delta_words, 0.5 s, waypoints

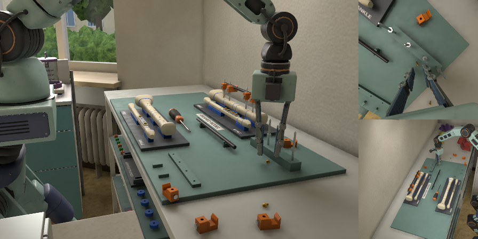R 218 297 739, 0 100 0, 96 0 -30, 26. Base. Camera 357, 0 29 96, 100 0 0

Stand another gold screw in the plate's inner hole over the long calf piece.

R right 1 down 18 near 1 ccw 7 close 12 B500500500
